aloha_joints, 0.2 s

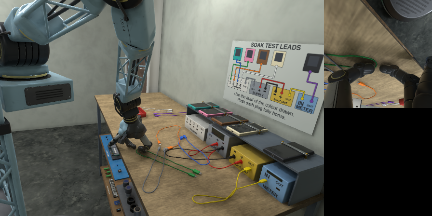R joints 85 66 43 142 41 -29 151, 412 -196 5, 32 12 -94, -30 95 2, 11, tips 0 -20 157, 30 124 157, 0 14 160, -30 125 157. Torso joints 622. Base. Camera -139 -821 489, 71 63 -32, 68 -73 7
[1.476, 1.153, 0.743, 2.486, 0.708, -0.509, 2.639, 0.07, 0.000, -0.020, 0.157, 0.030, 0.124, 0.157, 0.000, 0.014, 0.160, -0.030, 0.125, 0.157, 0.622, 0.000, 0.000, 0.000]

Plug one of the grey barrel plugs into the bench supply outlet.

[1.475, 1.157, 0.741, 2.483, 0.708, -0.504, 2.638, 0.02, 0.000, -0.017, 0.158, 0.030, 0.125, 0.157, 0.000, 0.009, 0.160, -0.030, 0.124, 0.157, 0.621, 0.000, 0.000, 0.000]
